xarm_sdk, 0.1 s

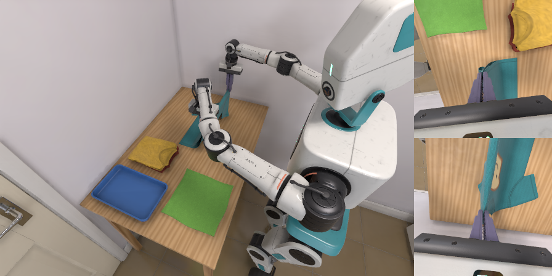R 615 -429 937, 0 0 -100, 99 16 0, 4. L 553 -44 936, 0 0 -100, 99 16 0, 3. Base. Camera 160 555 1662, 36 -57 -74, -85 -52 -1
right.set_servo_cartesian([615.3, -429.3, 936.9, 179.9, 0.0, 99.1])
right.set_gripper_position(26)
left.set_servo_cartesian([553.5, -43.7, 936.1, -179.9, 0.0, 98.9])
left.set_gripper_position(22)
base.move(0.0, 0.0, 0.0)

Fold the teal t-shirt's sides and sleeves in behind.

right.set_servo_cartesian([616.2, -425.4, 966.9, 180.1, 0.0, 99.1])
right.set_gripper_position(3)
left.set_servo_cartesian([554.3, -39.8, 966.1, -179.8, 0.0, 98.9])
left.set_gripper_position(0)
base.move(-0.1, 0.0, 0.0)
